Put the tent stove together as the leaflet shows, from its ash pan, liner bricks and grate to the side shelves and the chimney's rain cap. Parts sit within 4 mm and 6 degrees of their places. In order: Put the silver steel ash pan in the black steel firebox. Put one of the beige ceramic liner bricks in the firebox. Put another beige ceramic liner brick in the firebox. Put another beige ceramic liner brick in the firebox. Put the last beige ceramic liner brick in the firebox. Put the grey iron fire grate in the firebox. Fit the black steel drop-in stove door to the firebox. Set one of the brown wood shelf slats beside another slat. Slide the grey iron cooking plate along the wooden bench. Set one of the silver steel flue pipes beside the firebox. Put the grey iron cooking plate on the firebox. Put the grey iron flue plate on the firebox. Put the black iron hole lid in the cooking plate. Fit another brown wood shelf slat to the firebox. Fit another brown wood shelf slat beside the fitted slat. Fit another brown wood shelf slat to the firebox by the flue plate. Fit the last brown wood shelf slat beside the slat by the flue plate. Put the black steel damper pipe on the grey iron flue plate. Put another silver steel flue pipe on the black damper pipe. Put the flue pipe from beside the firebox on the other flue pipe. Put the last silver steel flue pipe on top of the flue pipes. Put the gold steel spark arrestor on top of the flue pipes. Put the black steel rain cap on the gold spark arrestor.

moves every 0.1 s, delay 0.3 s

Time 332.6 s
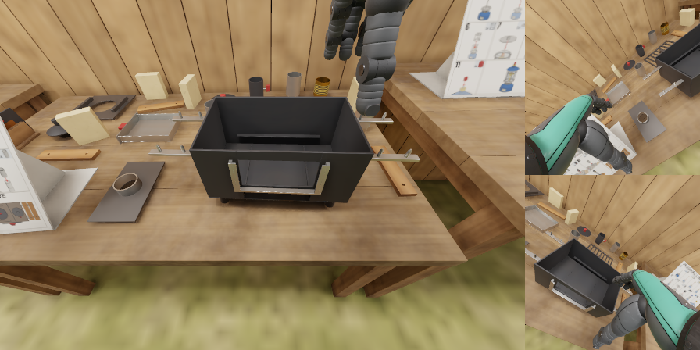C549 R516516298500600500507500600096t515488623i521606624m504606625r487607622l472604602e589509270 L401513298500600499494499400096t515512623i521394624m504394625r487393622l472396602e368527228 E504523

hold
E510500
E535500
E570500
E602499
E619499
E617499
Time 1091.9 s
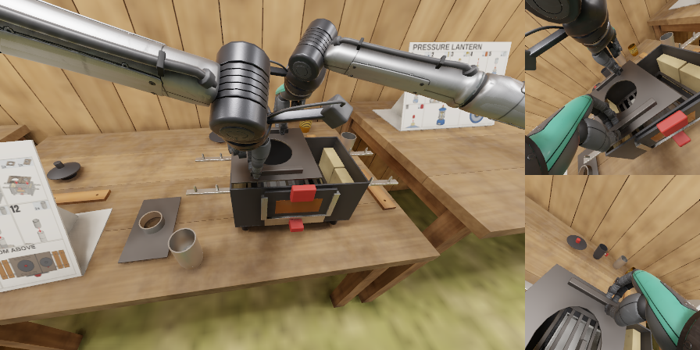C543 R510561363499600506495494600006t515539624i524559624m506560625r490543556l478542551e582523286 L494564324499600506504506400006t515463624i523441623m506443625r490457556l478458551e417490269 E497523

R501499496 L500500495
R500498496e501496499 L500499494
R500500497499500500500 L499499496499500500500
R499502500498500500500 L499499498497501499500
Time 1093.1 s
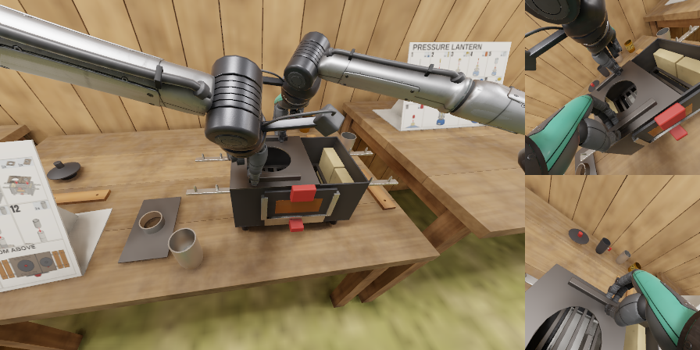C543 R510566362500600502497498600006t515539624i524559624m505560625r490543556l478542551e580524287 L493567323500600502503502400006t515463624i523441623m506443625r490457556l478458551e416492270 E497523

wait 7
R500499500t504523490i498491497m500487494 L500499499t500478491i499507498m499517490
Rt501506498i500498499m500497499 Lt500495498i500502499m500504498
Rt500499500i500501500m500501500 Lt500501500i500499500m500499500
R500499499t500499500i500501500m499501500 Lt500501500i500499500m501499500
Rt500499500i500502500m500502500 Lt500502500i500498500m500499500
Rt500499500i500503500m500502500 Lt500502500i500498500m500498500
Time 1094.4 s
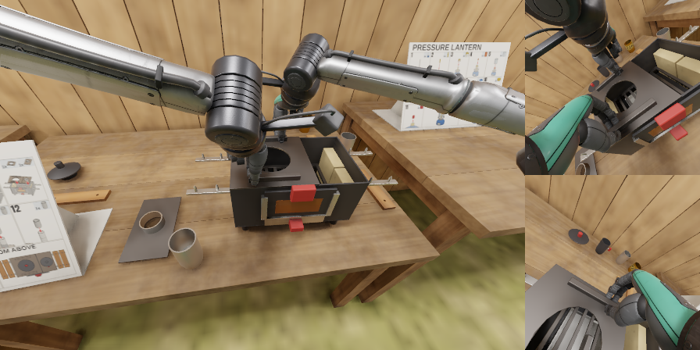C543 R510566363500600502497498600008t515538624i524560624m506561626r490543556l478542551e580524287 L493567323500600502503502400008t515464624i523441623m506442626r490457556l478458551e416492270 E497523

Rt500491499i500507500m500507499r500499502l500499501 Lt500509500i500492501m500492500r500501502l500501501
Rt500490500m500506500r500497503l501497503 Lt500509500i501490501m500491499r500500504l500502504
Rt500492500i500504501m500503500r500498506l500499504 Lm500494499r500501504l500501503
Ri500500501m501499500r500499504l501499503 Lt500502500i501497501m500499500r500503504l501501506
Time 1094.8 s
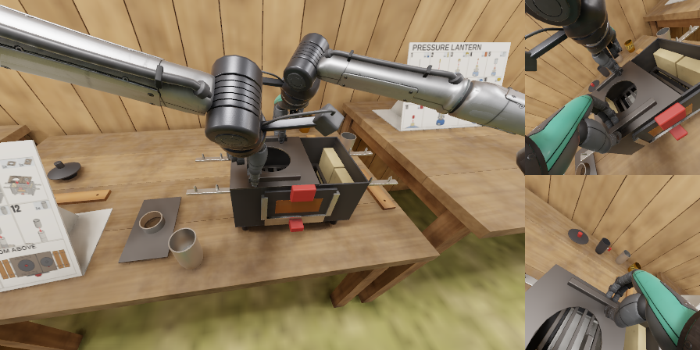C543 R510566362500600502497498600013t515535624i524563624m506564626r490543556l478542551e580524287 L493567323500600502503502400013t515466624i523438624m506439626r490457556l478458551e416492270 E497523

Rl500501504 Li500501501r500502504
Rr500500502l501499504 Li500503501r500501505l501501504
Rr500500502l501499504 Li500504500
Rr500500502
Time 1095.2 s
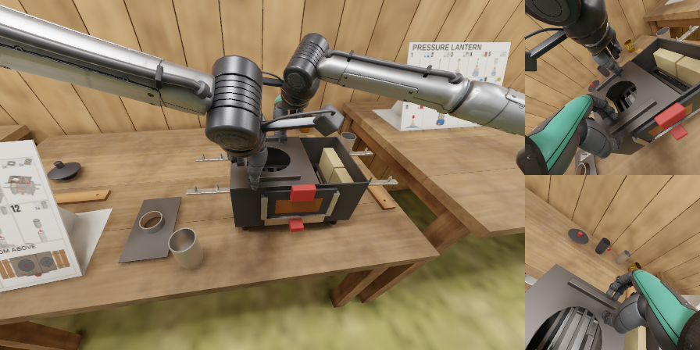C543 R510566362500600502497498600026t515527624i524568625m506568625r490540561l478540555e580524287 L493567323500600502503502400029t515474624i524429625m506432625r490460562l478460557e416492270 E497523

Rr500500502
Rr500500502
Rr500500502
hold
hold
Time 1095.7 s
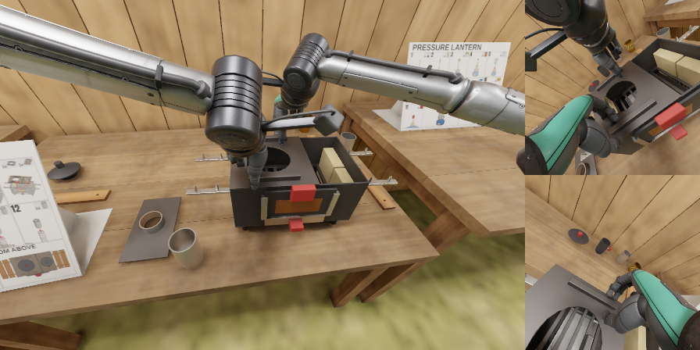C543 R510566362500600502497498600026t514526624i524567626m507567625r490540565l479539559e580524287 L493567323500600502503502400026t515474624i524433625m506433626r490460566l479461559e416492270 E497523

R499495500 L500497499
R500490500 L499493499
R500484499 L499486499
R500480499 L500480499
R500474499 L501474499
R502470499 L499471499
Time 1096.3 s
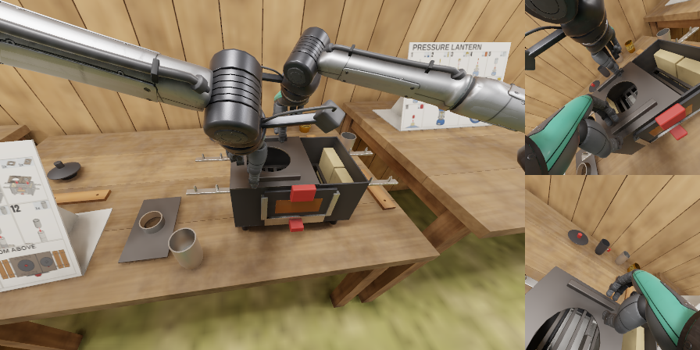C543 R510563362500600502497498600026t514526624i524567626m507567625r490540566l479539560e580523287 L492565323500600502503502400026t515474624i524433625m506433626r490460566l479461559e416492270 E497523

R510469496502500500500 L487474500500502500500
R522471493504500500500e520489488 L474481500500505500500e469509489
R538476488506499500500e537493479 L460496501500507500500
R550482484508499501500e548500471 L450508501500508500500
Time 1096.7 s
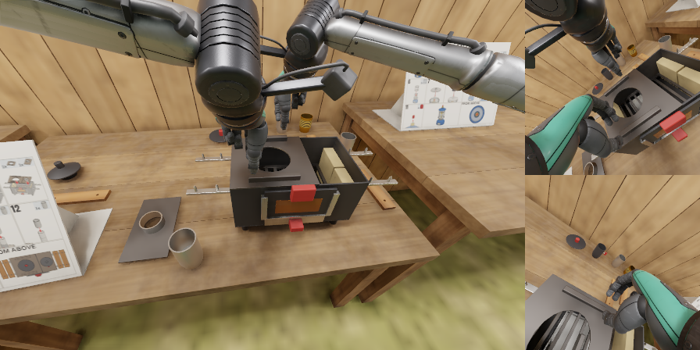C543 R510553362500600502497498600026t514526624i524567626m507567625r490540566l479539560e579520287 L492555323500600502503502400026t515474624i524433625m506433626r490460566l479461559e414490267 E497523

R559488481509499501500e554508463 L444517501499509500500
R563490480509500501500e552510457 L442519501499510500500
R564492479509500500500 L441522501500510500500
R564493479509499500500 L441523501500509500500
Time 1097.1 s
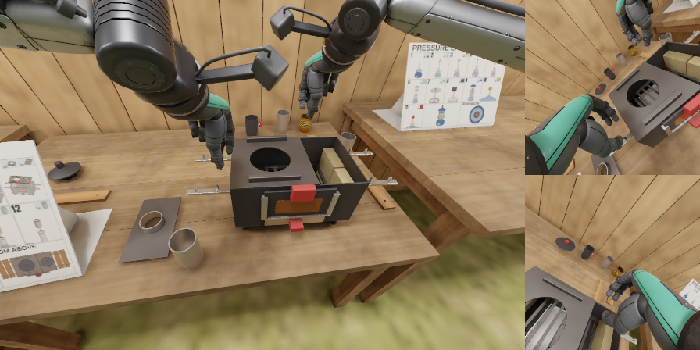C543 R527544357499599512496488599026t514526624i524567626m507567625r490540566l479539560e592518279 L475555323500600502493502400026t515474624i524433625m506433626r490460566l479461559e399496261 E497523

R563494480509499500500 L441524501500509500500
R564494480509499501500 L443526501499509501500
R563494480509499501500 L447531501500509501500
R562494480509500501500 L453536501500508501500
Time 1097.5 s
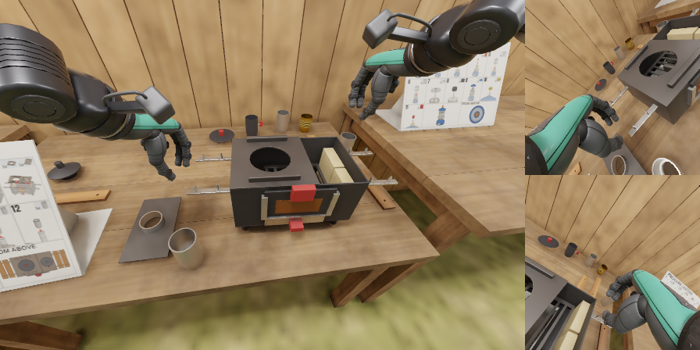C543 R553540349499597526496474596026t514526624i524567626m507567625r490540566l479539560e613523260 L451564323501600501479501402026t515474624i524433625m506433626r490460566l479461559e380510247 E497523

R556495482508500501500 L463539500500507500500
R550495485508500501500 L474540500500505500500
R542496488507499500500 L485537501500504501500
R534497490505499500500e502508473 L492531501500503501500
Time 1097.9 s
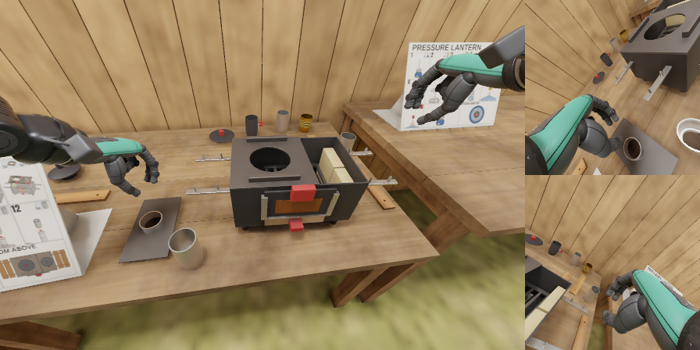C543 R578538342498592539496461592026t514526624i524567626m507567625r490540566l479539560e623530235 L430578324500600500467500406026t515474624i524433625m506433626r490460566l479461559e371524234 E497523

R520498494e500507486 L497517500
L499507499
hold
L500499500
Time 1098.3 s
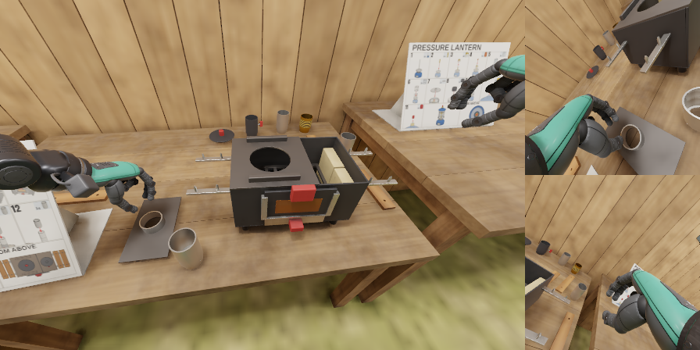C543 R594536337497588547495453588026t514526624i524567626m507567625r490540566l479539560e625533219 L424592324500600500462500408026t515474624i524433625m506433626r490460566l479461559e370529231 E497523

Lt500502500i500497500m500497500
L500502500t500508500i500491500m500491500
L500505500t500513500i500486500m500486500
L500508500t500517500i500484500m500484500
L500507500t500515500i500486500m500486500
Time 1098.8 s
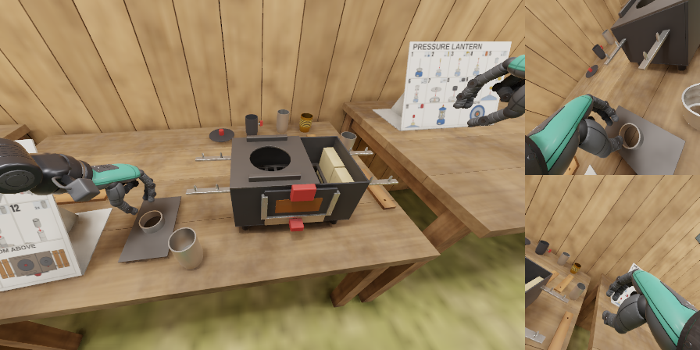C543 R595536337497588547495453588026t514526624i524567626m507567625r490540566l479539560e625534218 L424592324500600500462500408027t515474624i524432625m506432626r490460566l479461559e370529231 E497523

L500507500
L500508501
L500517501
L500525501
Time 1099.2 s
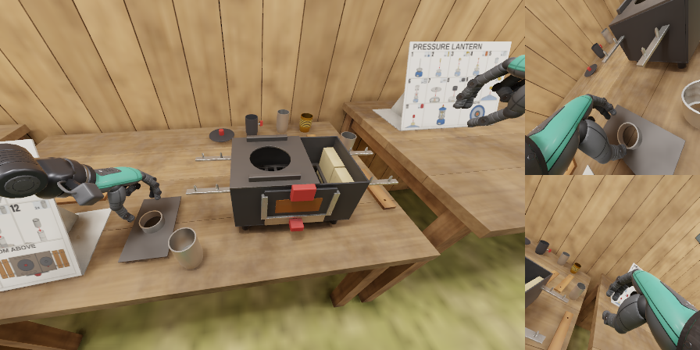C543 R595536337497588547495453588026t514526624i524567626m507567625r490540566l479539560e625534218 L424595324500600500462500408062t515492625i524414625m506414626r490460566l479461559e370529231 E497523

L499527500
L500524499
L500518499
L500512500500500500500
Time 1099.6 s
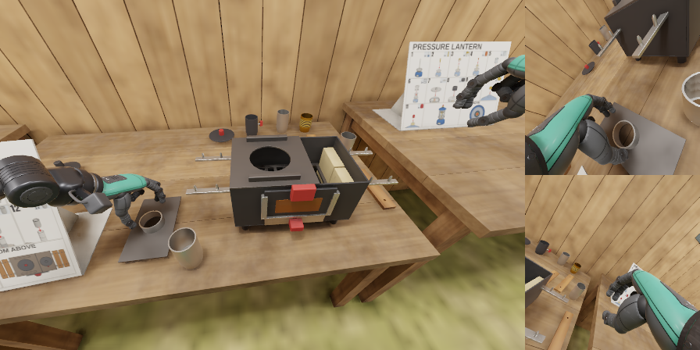C543 R595536337497588547495453588026t514526624i524567626m507567625r490540566l479539560e625534218 L424601324500600500462500408071t515496625i524411625m506411626r490460566l479461559e370530233 E497523

hold
L500501500
hold
hold
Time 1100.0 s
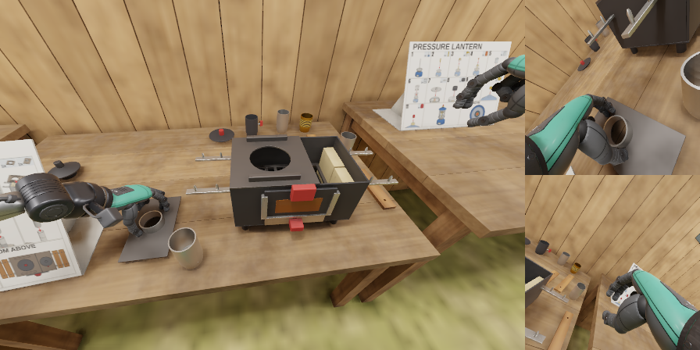C543 R595536337497588547495453588026t514526624i524567626m507567625r490540566l479539560e625534218 L424609324500600500462500408071t515496625i524411625m506410626r490460566l479461559e371531235 E497523

Lt500495500i500505500m500505500
hold
Li500505500m500505500
Lt500496500i500505500m500505500
Lt500496500i500505500m500505500
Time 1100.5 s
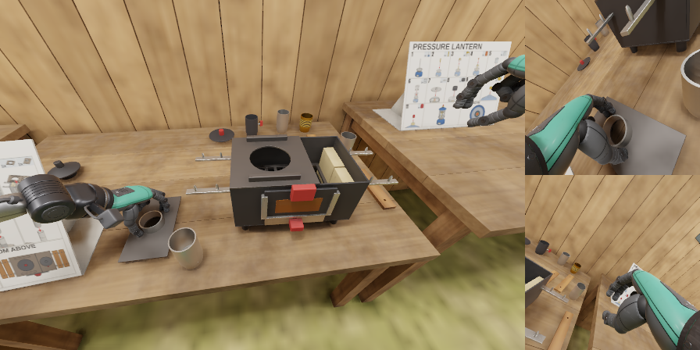C543 R595536337497588547495453588026t514526624i524567626m507567625r490540566l479539560e625534218 L424610324500600500462500408066t515494625i524413625m506413626r490460566l479461559e371531235 E497523

Lt500501500i500505500m500505500
Li500505500m500506500
Li500505500m500506500
Li500505500m500506500
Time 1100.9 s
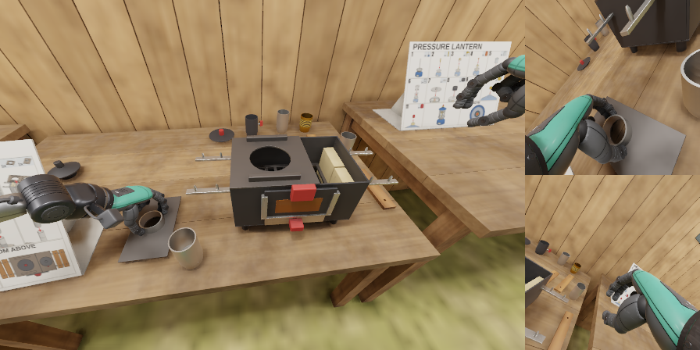C543 R595536337497588547495453588026t514526624i524567626m507567625r490540566l479539560e625534218 L424610324500600500462500408056t515491625i524419625m506419626r490460566l479461559e371531235 E497523

Li500505500m500506500
Lt500499500i500501500m500501499
Lt501483499i499507499m500507498r500500499l500500499
Lt502468495i498514497m500514495r500500497l501500497
Lt503459490i498520495m499519493
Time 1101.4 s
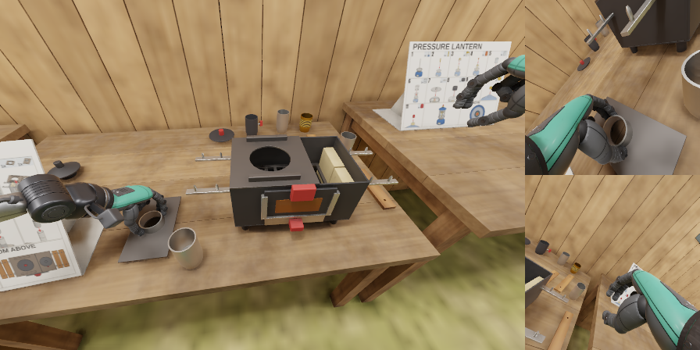C543 R595536337497588547495453588026t514526624i524567626m507567625r490540566l479539560e625534218 L424610324500600500462500408052t515493625i524425626m506427626r490460566l479461559e371531235 E497523

Lr500500497l501499497
Lt503459489i498523494m499522492r500500497l501500497
Ll500500498
Lr500499497l500500498
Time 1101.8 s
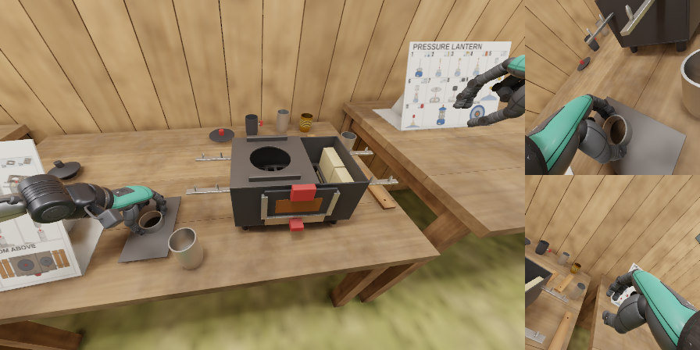C543 R595536337497588547495453588026t514526624i524567626m507567625r490540566l479539560e625534218 L424610324500600500462500408047t515489624i524425625m506427625r490460563l479461557e371531235 E497523

hold
Lr500499497l500499498
L500499500
hold
Li497522494m500520492r500499499l500499499
hold
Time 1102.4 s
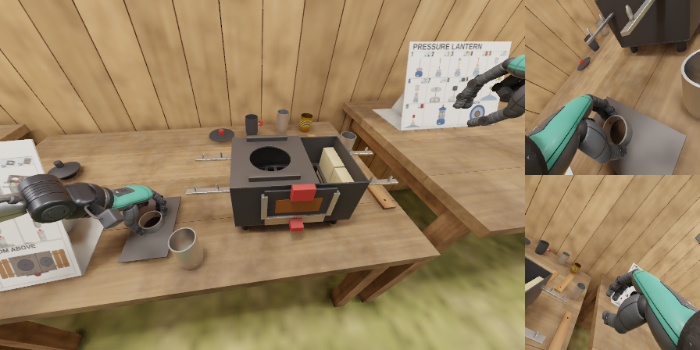C543 R595536337497588547495453588026t514526624i524567626m507567625r490540566l479539560e625534218 L424610324500600500462500408047t515489625i524426625m505428625r490459558l479460553e371531235 E497523

hold
Lr500499499l500499499
L500497500
L500494500
L500489500
L501481500
L501474499
L500466499
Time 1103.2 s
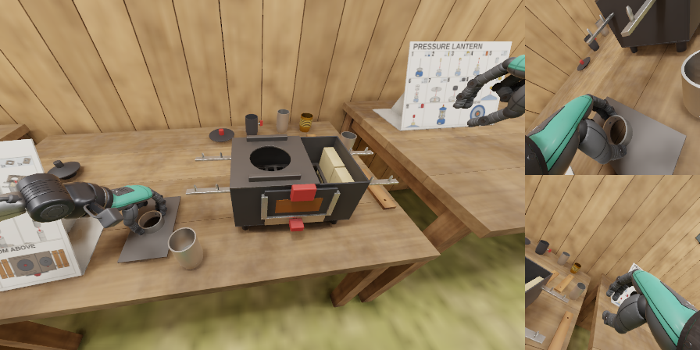C543 R595536337497588547495453588026t514526624i524567626m507567625r490540566l479539560e625534218 L424609324500600500462500408047t515489625i524426625m505428625r490458556l478458551e371531235 E497523

L500460499
L501453500
L504449500
L508445499500499501500
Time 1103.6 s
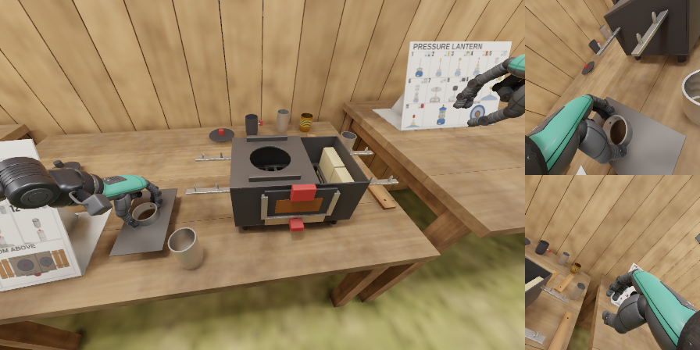C543 R595536337497588547495453588026t514526624i524567626m507567625r490540566l479539560e625534218 L424598324500600500462500408047t515489625i524426625m505428625r490458556l478458551e370531232 E497523

L515446499
L523449500500499501500e505482513
L532455500e509477519
L540461500500499501500e511474524
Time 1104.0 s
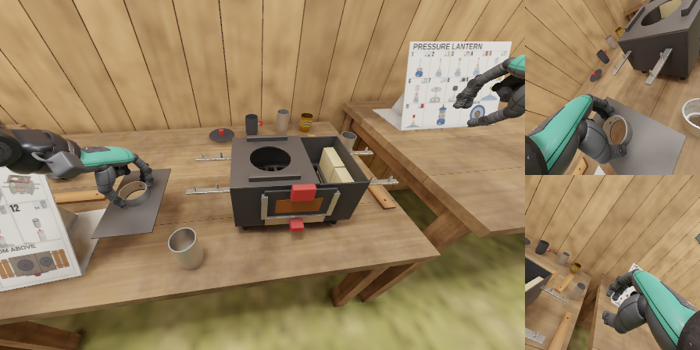C543 R595536337497588547495453588026t514526624i524567626m507567625r490540566l479539560e625534218 L426578324499600500463500407047t515489625i524426625m505428625r490458556l478458551e370528230 E497523

L546470499500498501500e515476529
L550474500e519474531
L551479500500499501500e522474532
L552481500500499501500e527473533
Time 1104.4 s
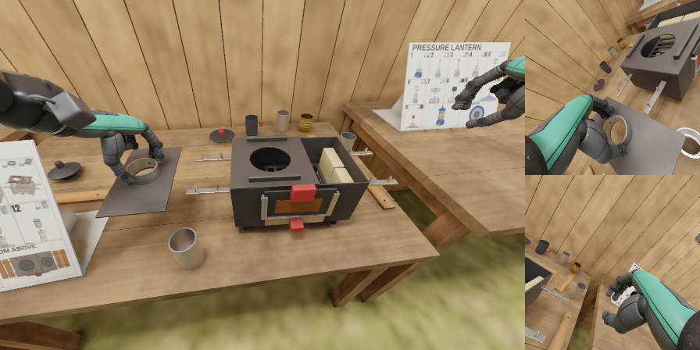C543 R595536337497588547495453588026t514526624i524567626m507567625r490540566l479539560e625534218 L440562324498600500464500407047t515489625i524426625m505428625r490458556l478458551e373520237 E497523

L552483500500498501500e530476533
L552482500e533474529
L552482499501498501500
L553482499
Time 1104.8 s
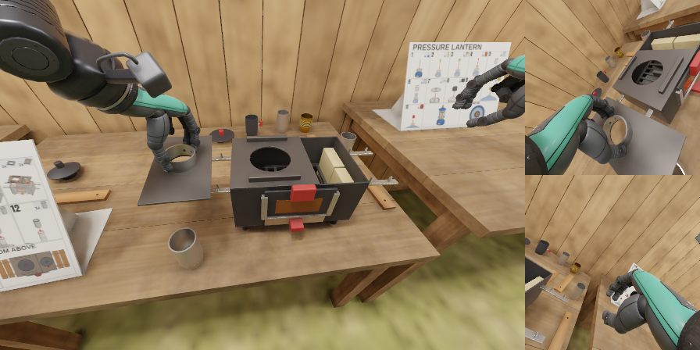C543 R595536337497588547495453588026t514526624i524567626m507567625r490540566l479539560e625534218 L461554324497600500466499406047t515489625i524426625m505428625r490458556l478458551e382510251 E497523

L553483499500499501500t502458488m501520493r499499500
L552483500500499501500e544481521
L552482500501498501500e547481517
L552481500501498500500e548483514
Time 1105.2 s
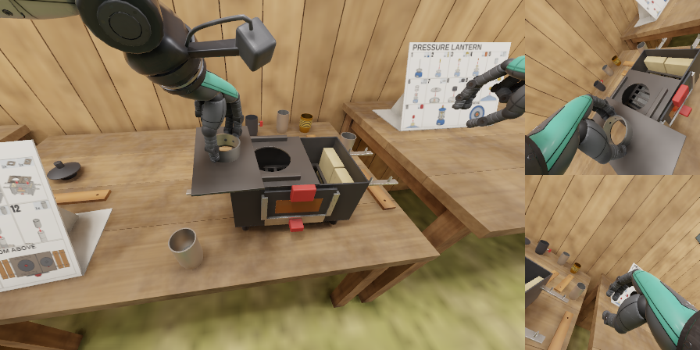C543 R595536337497588547495453588026t514526624i524567626m507567625r490540566l479539560e625534218 L482548325495600501468500405047t515489625i524426625m505428625r490458556l478458551e396500263 E497523

L552482499500498500500e549488513
L552483499t505459489e551490510
L552487499501499501500e553492507
R500499499 L550490500501499501500e551496505
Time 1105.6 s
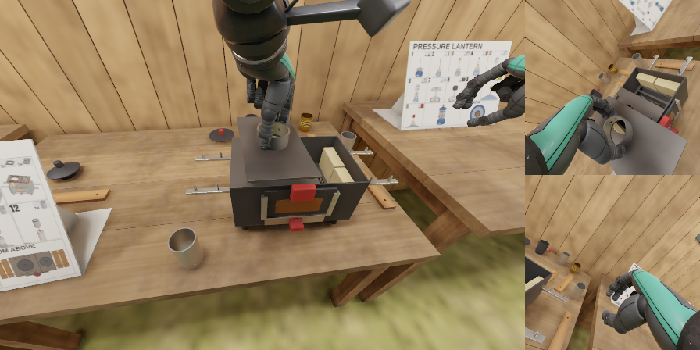C543 R595536337497588547495453588026t514526624i524567626m507567625r490540566l479539560e625534218 L503542325494600501471499404047t513489624i525426625m507427626r489457556l478458551e416493270 E497523

L544496500501498501500e545500503
L533506499e534504503
L520510500e520504502
L508505500t505459488m498521492
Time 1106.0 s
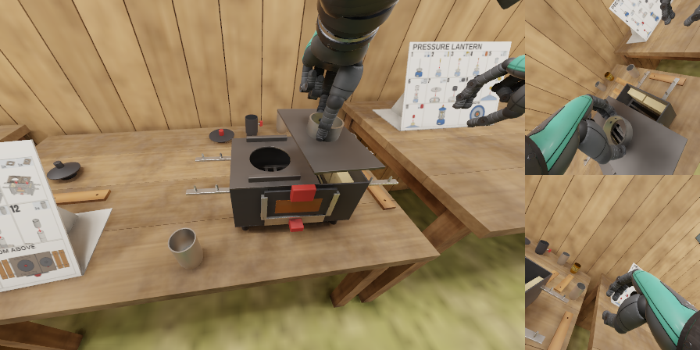C543 R595536337497588547495453588026t514526624i524567626m507567625r490540566l479539560e625534218 L524538325492600501473499404047t514489625i525426625m507427626r489457556l478458551e437490274 E497523

L501499500
hold
hold
hold
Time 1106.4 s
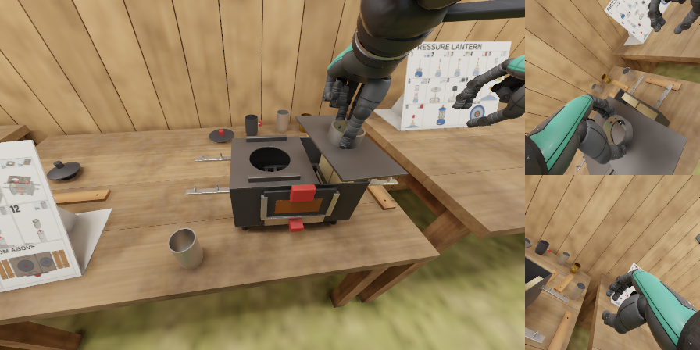C543 R595536337497588547495453588026t514526624i524567626m507567625r490540566l479539560e625534218 L532541325491600501474499404047t514489625i524426625m506428626r489457556l478458551e447491275 E497523

hold
L499498499
hold
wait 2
B502501499
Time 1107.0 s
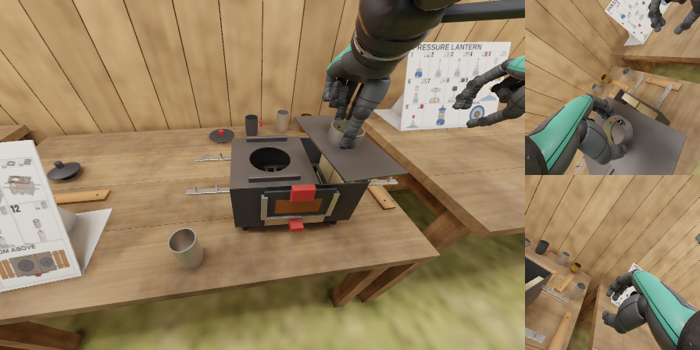C543 R595536337497588547495453588026t514526624i524567626m507567625r490540566l479539560e625534218 L532541325492600502474499404047t515489624i524426625m506428626r489457556l478458551e447491275 E497523

B507504494
B515508488
B523512481
B529515476
B534517473
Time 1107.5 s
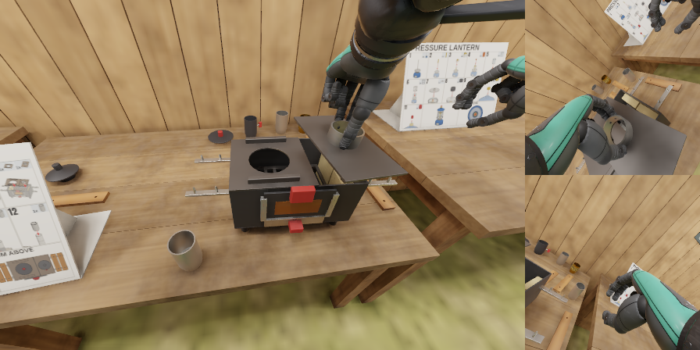C543 R595536337497588547495453588026t514526624i524567626m507567625r490540566l479539560e625534218 L532541325492600502474500404047t515489624i524426625m506428626r489457556l478458551e446492274 E497523

B536518471
B536518470
B534517472
B531515476
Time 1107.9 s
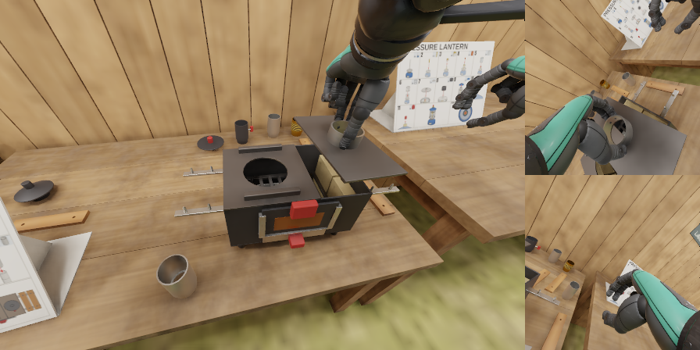C543 R595536337497588547495453588026t514526624i524567626m507567625r490540566l479539560e626534217 L532541325492600502474499404047t515489624i524426625m506428626r489457556l478458551e447491273 E497523

B525512480
B517509486
B509505492
hold
